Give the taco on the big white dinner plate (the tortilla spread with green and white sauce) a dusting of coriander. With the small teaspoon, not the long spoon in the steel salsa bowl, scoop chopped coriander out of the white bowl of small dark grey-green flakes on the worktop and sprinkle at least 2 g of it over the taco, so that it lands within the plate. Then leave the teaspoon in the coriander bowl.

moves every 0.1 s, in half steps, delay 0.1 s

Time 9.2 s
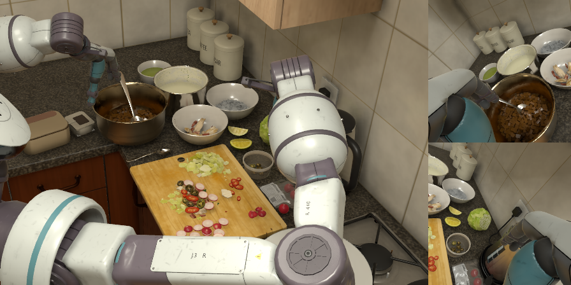C537 R551713549500600501534500594119t521486652i530630654m506630655e547685413 L429729618501600500466500406119t522514652i530370654m506370654e308707599

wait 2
R501502498
R501506498499502502500
R502510496
R504512495501504503500
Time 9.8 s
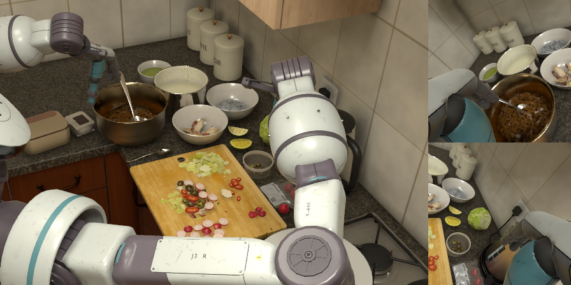C537 R551714549499600500535500594119t521486652i530630654m506630655e547686413 L428729618501600500466500406119t522514652i530370654m506370654e308707599

R506516492500504504500e503520493
R505520489500506504500e502516492
R504524491498506504500
R502528492500506504500
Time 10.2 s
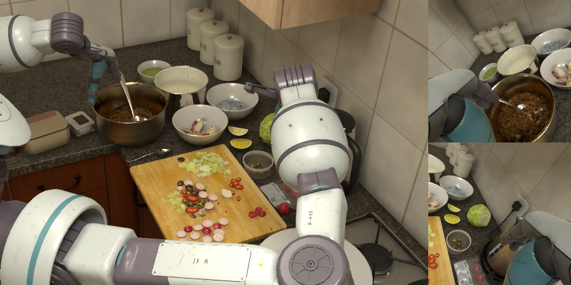C537 R552717548496600501538501593119t521486652i530630654m506630655e548689412 L429729618501600500466500406119t522514652i530370654m506370654e308707599

R502532492499506506500e506534496
R502534492498508508500e504530495
R501536494498508508500e504528500
R495540496498508508500e507540499
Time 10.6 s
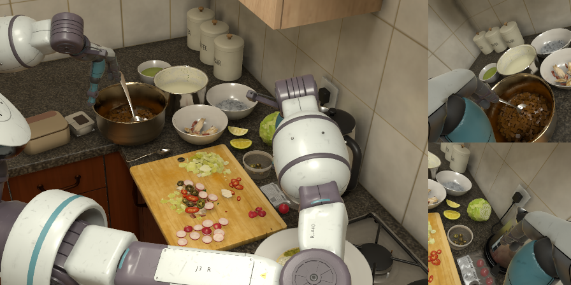C537 R552725546491600500543504590119t521486652i530630654m506630655e549698410 L429729618501600500466500406119t522514652i530370654m506370654e308708599

R492542498498508508500e508546502
R488546501498508508500e508548506
R484548506498506508500e508546511
R480546510498506508500e509546513
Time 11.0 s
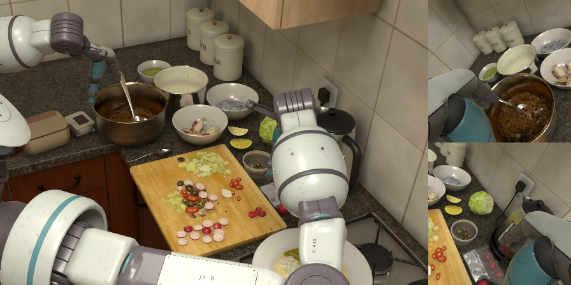C537 R550733546485599500547507588119t521486652i530630654m506630655e551705411 L429729618501600500466500406119t522514652i530370654m506370654e308708599

R474546512498506508500e510548520
R470546516498504508500e509552527
R465544521497504507500e512554530
R461542526497504507500e511550537
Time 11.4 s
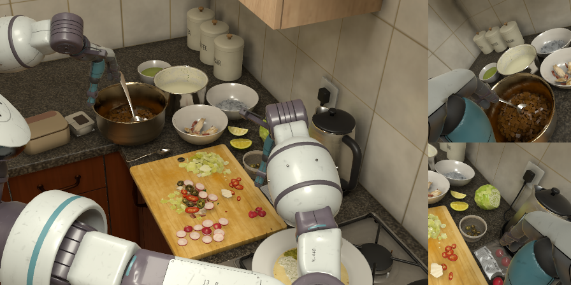C537 R544743549479598500550511586119t521486652i530630654m506630655e553715415 L428729618501600500466500406119t522514652i530370654m506370654e308708599

R452542530498502508500e509546542
R449538533e508546544
R445532536498500504500e508540548
R440530537498500504500e507536554
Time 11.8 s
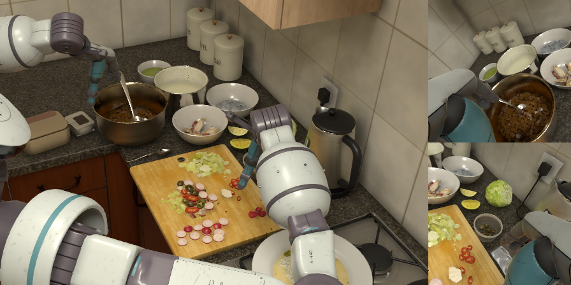C537 R534751555475597499551514585119t521486652i530630654m506630655e554725423 L428729618501600500466500406119t522514652i530370654m506370654e308707599

R437526538498500504500e506530556
R434524539497498501500e505528563
R432518538e503518566
R432514538499498497500e503514568
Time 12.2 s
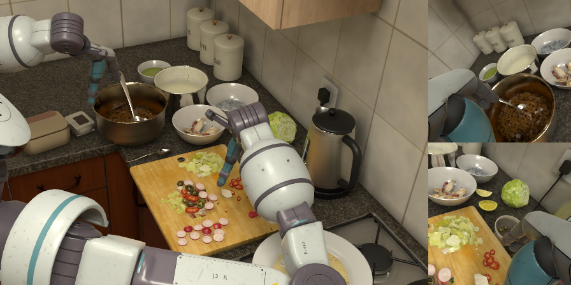C537 R520756563473596496550517585119t521486652i530630654m506630655e556732435 L429729618500600500466500406119t522514652i530370654m506370654e308707599

R431510538499498497500e502508565
R432508536500496496500e500506564
R432504534500496496500e499498566
R432502531501496494500e499494566
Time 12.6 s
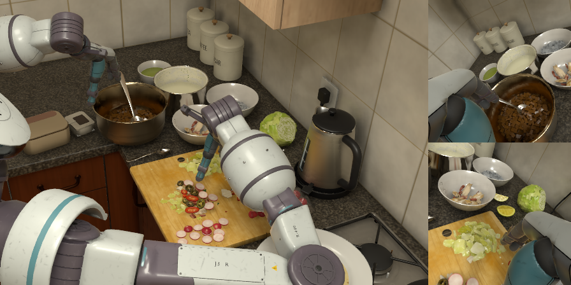C537 R504758572476597495548516586119t521486652i530630654m506630655e556734453 L429729618500600500466500406119t522514652i530370654m506370654e308707599

R435498529502496492500e495490564
R439498526502496492500e495484560
R442498523502498492500e494482557
R446498520502498492500e492482558
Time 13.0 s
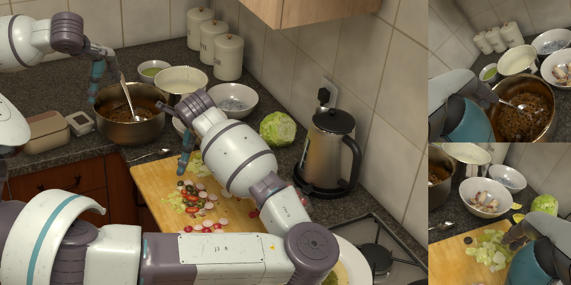C537 R493758577482598495547513587119t521486652i530630654m506630655e555732463 L428729618500600500466500406119t522514652i530370654m506370654e308707599

R448492519502496492500e492478554
R452494517502496492500e491476551
R457494515503498490500e494474544
R461494512503498490500e494474539
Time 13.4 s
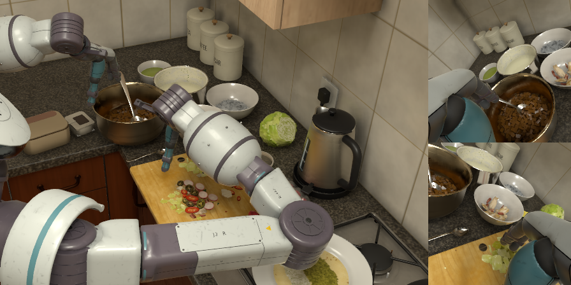C537 R483757581488599496546509588119t521486652i530630654m506630655e554728474 L428729618500600500466500406119t522514652i530370654m506370654e308707599

R466494510504498491500e492474534
R470492508503498493500e491478531
R475494506502498492500e493478528
R477496507502500492500e493480528
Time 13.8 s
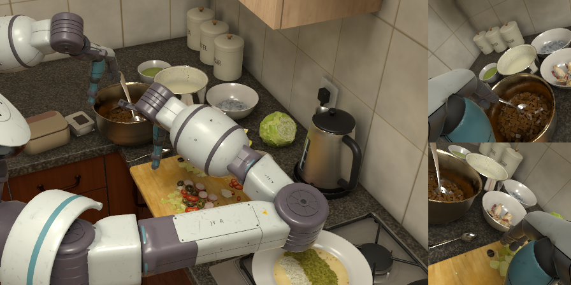C537 R476756583494600498546504589119t521486652i530630654m506630655e552723482 L428729618500600500466500406119t522514652i530370654m506370654e308707599

R479496506503500495500e494482522
R483498503502498496500e495486515
R490496502502498496500e494488513
R493496501502500496500e495488511
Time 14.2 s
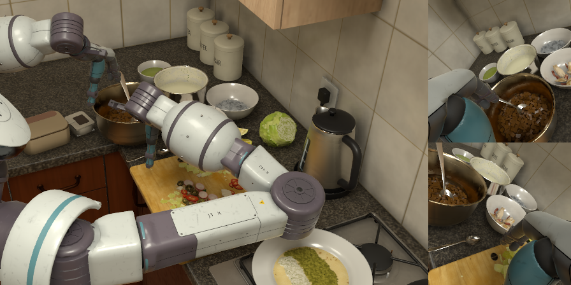C537 R472756584499600500545501589119t521486652i530630654m506630655e550719487 L428729618501600500466500406119t522514652i530370654m506370654e308708599

R495500502
R497500501
hold
hold
hold
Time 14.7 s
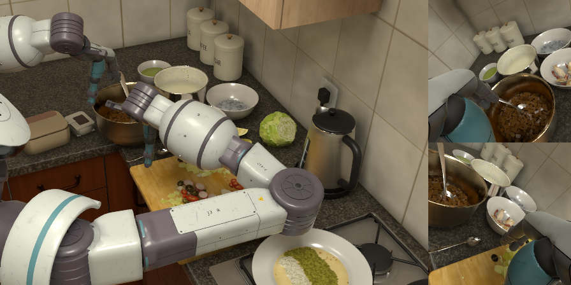C537 R472755584500600500545500589119t521486652i530630654m506630655e550717489 L429729618501600500466500406119t522514652i530370654m506370654e308707599

Ri498500500m500490500
Ri496500500m500463493
Ri493500499m501436468
Ri494500499m502440450
Rm503466449
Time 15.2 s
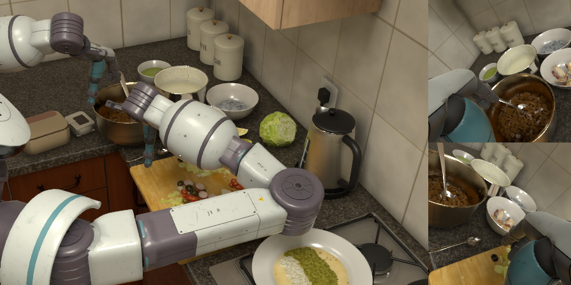C537 R472755584500600500545500589102t521486652i526629653m505589644e550717489 L428729618501600500466500406119t522514652i530370654m506370654e308707599

Rm502489470
hold
Rm500499497
hold
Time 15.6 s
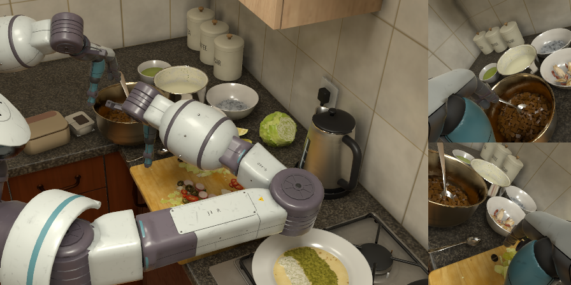C537 R472755584500600500545500589085t521486652i522629653m509555594e550717489 L428729618501600500466500406119t522514652i530370654m506370654e308707599

hold
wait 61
R480506508500502500500t500502501i499490502 L480500510
R461514517t500506501i499487502 L460500518
R439524524498504499500t500509501i500486501 L444500528
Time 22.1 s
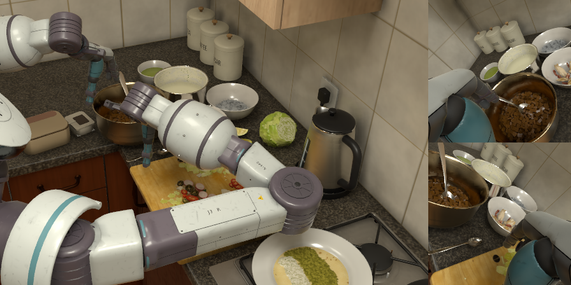C537 R469756585499600500546500589081t521487652i521624654m508554593e549718490 L426729619500600500466500406119t522514652i530370654m506370654e306708599

R431532527498506499500t500511501i500489500e465506576 L441500529
R432544525t500511501i500495500 L441500529
R440552522501504498500i500496500 L445500527
R459554516t500504498 L451500523e453506482
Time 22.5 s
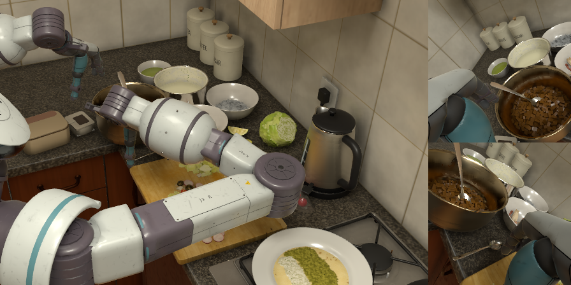C537 R456764590500600499549501587061t522501654i521611654m508554593e542720505 L414729625501600500466500406119t522514652i530370654m506370654e296710595

R475550510t500502499 L459500520e461500483
R487546505t500503499 L476500513
R492542503t500502500i500498500
R497536501t500503500i500499500 L501500498
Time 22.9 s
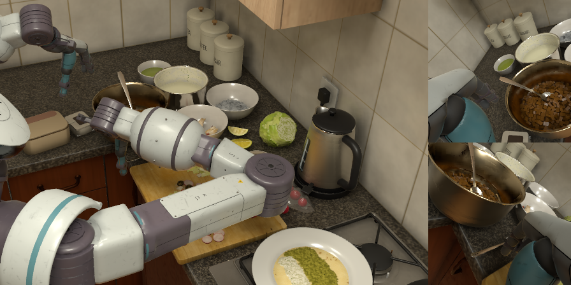C537 R451774592501600499550500587056t522505653i522609654m508554593e538726512 L407729629501600500466500406119t522514652i530370654m506370654e288710592

R498530499e501510498
R498516499i500501500 L500500500
hold
R500500500
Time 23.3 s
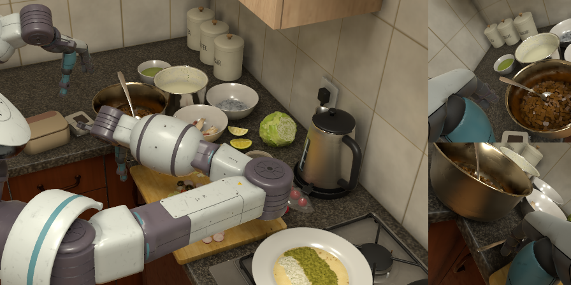C537 R450779592501600500550500587054t522507653i522608654m508554593e538728512 L407729628500600500466500406119t522514652i530370654m506370654e288710592

hold
hold
hold
R498502504
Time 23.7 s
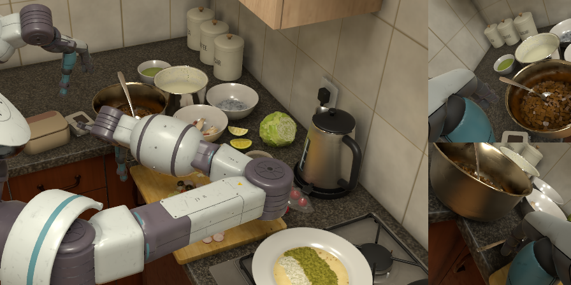C537 R451779592501600500550500587054t522507653i522609654m508554593e538729512 L407729628500600500466500406119t522514652i530370654m506370654e288710592

R497504507
R497504512
R496502513
R496500513
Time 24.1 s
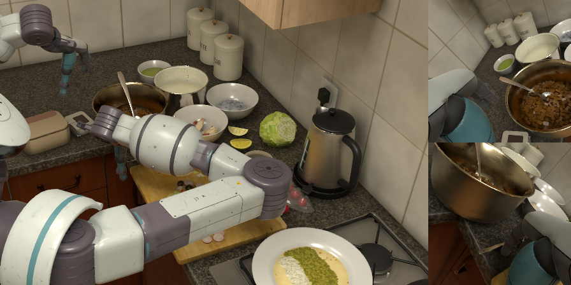C537 R450780594501600500550500587054t522507653i522609654m508554593e537729513 L407729628500600500466500406119t522514652i530370654m506370654e288710592

R497500512
R497500510
R496500509
R497500507
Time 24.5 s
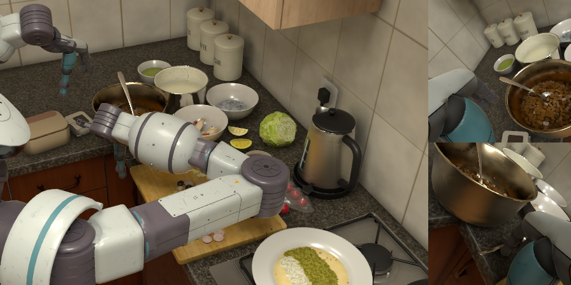C537 R449780596501600500550500587054t522507653i522609654m508554593e536729515 L407729628500600500466500406119t522514652i530370654m506370654e288710592

R497498505t500503500i500497500
R499490502t500505500i500494497
R497482496500498500500t500508495i501491491
R499476493500492500500t501511487i502490486
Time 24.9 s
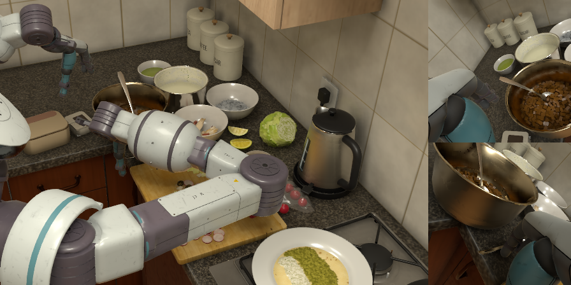C537 R449778597501600500549500587048t522510653i522603652m508554593e535729516 L407729628500600500466500406119t522514652i530370654m506370654e288710592

R502478492500486500500t502511483i503491485
R507486495500482500500t502507486i502491490
R510496498500480500500t501506492i501491495e520490472
R513500502502478501500t500508497i501490499
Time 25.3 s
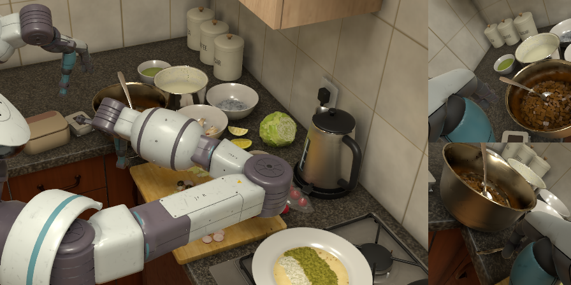C537 R450775596501600500538500592027t524524634i525588635m508554593e538726512 L407729628500600500466500406119t522514652i530370654m506370654e288711592

R512500503502478501500t500510499i501490500
R514500503502480501500i501495500
R513500504502480501500t500505500i501495500
R512500503502478501500t500506500
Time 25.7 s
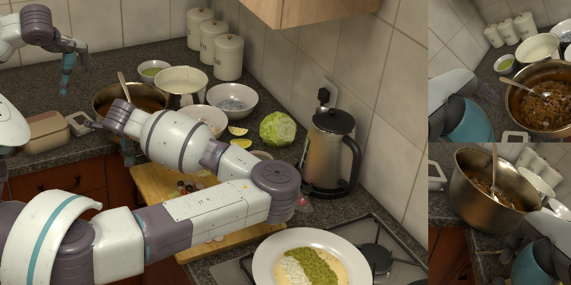C537 R452775597501600501525499597013t524534634i526580635m508554593e541726507 L407729628500600500466500406119t522514652i530370654m506370654e288711592

R509502504502478501500t500497499i500498499
R511504505502478501500t501502497i501493497m500500497
R508506506502480501500t500499500i500499500m500500499
R506506505502484501500t500503501m500500501
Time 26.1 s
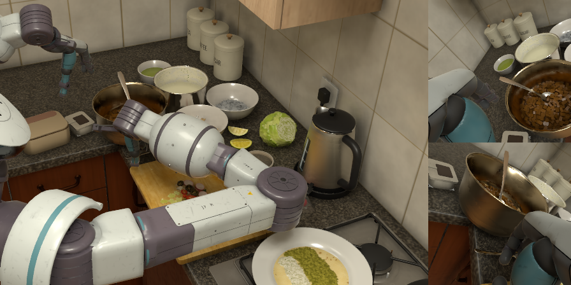C537 R454775598501600502509498600008t525536632i527574634m508554592e544727501 L407729628500600500466500406119t522514652i530370654m506370654e288711592

R505506504502488501500t499503501e507498486
R503504504502492501500t500503499i500498499m500501500
Rt501507497i501493497m500500496
Rt500500501i500500501m501500500
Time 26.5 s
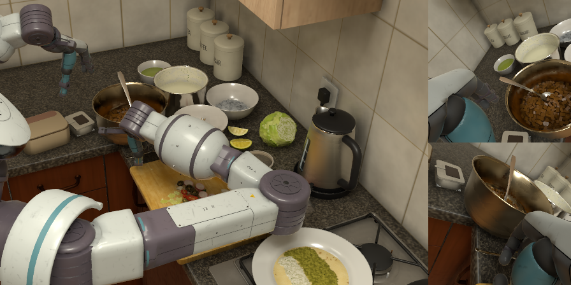C537 R455776599500600503501497600005t524539633i527575634m508555592e545727499 L407729628500600500466500406119t522514652i530370654m506370654e288710592

Rt500500501m500500501
Ri499505502
R499504506
R498508513500498500500i500501500
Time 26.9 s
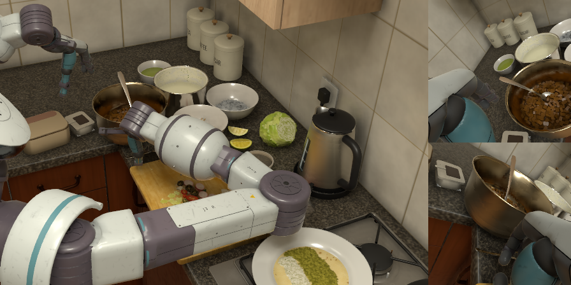C537 R455776599500600503501497600005t524540633i526576636m508555592e545727498 L407729628500600500466500406119t522514652i530370654m506370654e288710592

R497510516
R496510518500496500500
R495510520
R497510521500498500500
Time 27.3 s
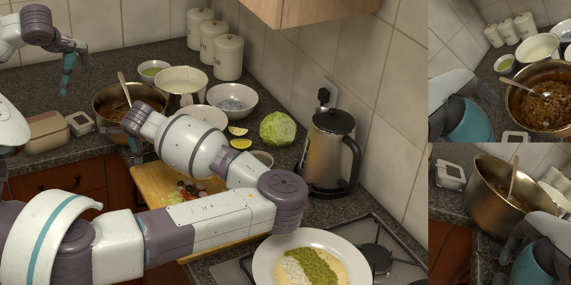C537 R454778602500600503499497600005t524540633i527577636m508555592e544728500 L407729628500600500466500406119t522514652i530370654m506370654e288710592

R495508520500498500500
R495506520500498500500
R495504520500498500500
R495504520
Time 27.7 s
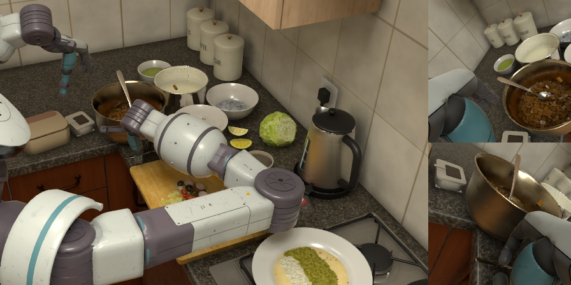C537 R453780606500600503498497600005t524540633i527576635m508555592e543729503 L407729628500600500466500406119t522514652i530370654m506370654e288710592

R495504520500498500500
R494504517
R495506515498498499500e493494514
R496510513
